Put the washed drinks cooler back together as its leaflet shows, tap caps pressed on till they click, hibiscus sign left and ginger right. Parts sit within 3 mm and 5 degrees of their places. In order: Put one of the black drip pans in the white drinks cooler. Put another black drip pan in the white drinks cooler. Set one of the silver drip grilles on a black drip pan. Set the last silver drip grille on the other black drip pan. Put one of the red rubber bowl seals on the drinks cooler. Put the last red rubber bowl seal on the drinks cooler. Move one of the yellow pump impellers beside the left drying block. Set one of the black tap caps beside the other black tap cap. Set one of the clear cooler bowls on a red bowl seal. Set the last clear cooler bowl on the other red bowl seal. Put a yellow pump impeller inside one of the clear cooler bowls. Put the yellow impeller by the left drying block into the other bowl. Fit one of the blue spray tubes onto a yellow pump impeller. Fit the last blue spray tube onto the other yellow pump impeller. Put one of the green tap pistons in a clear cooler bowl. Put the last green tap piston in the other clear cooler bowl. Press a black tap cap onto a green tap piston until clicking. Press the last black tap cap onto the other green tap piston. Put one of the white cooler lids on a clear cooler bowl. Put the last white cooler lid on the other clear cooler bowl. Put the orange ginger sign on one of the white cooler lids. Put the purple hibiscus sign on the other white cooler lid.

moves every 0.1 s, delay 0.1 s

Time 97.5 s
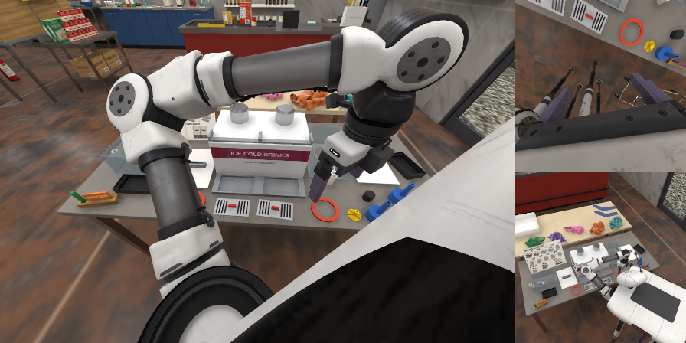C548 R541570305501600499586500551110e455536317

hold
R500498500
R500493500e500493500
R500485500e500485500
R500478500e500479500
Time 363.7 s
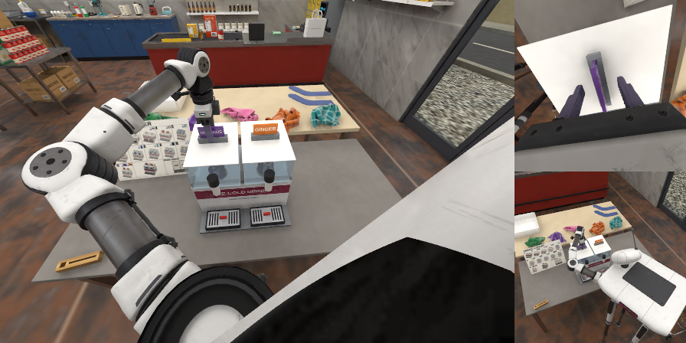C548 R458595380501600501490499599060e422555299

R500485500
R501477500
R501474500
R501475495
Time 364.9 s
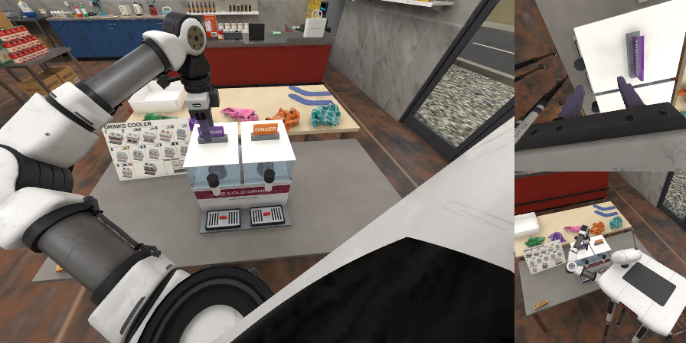C548 R464576355501600501490499599060e415545283

hold
R500500498
hold
hold
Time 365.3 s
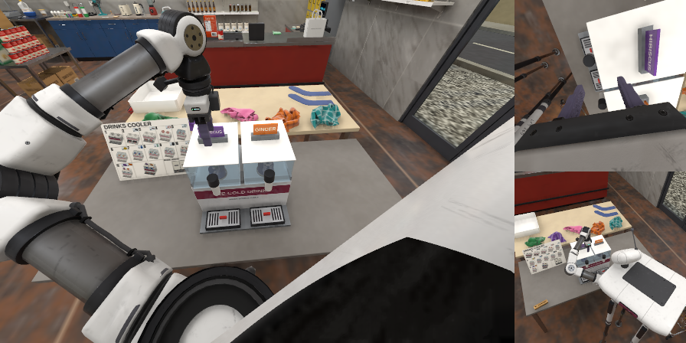C548 R465575351501600501490499599060e415545281

hold
hold
hold
hold
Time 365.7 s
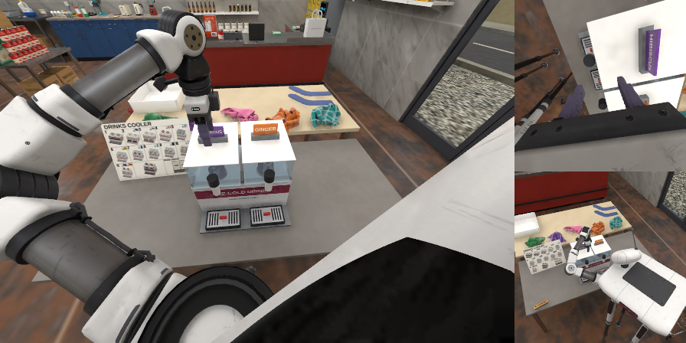C548 R465575351501600500490500599060e415545281

hold
hold
hold
hold
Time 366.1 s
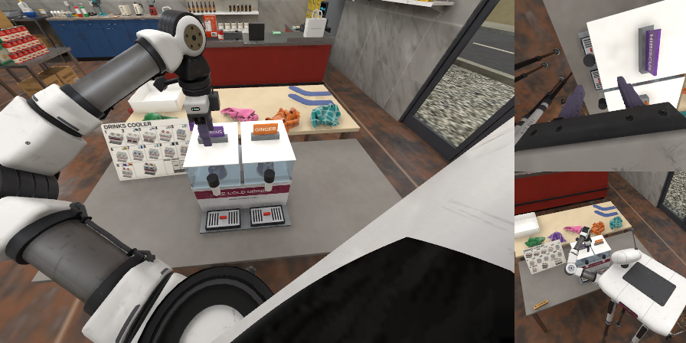C548 R465575351501600500490500599060e415545281

done
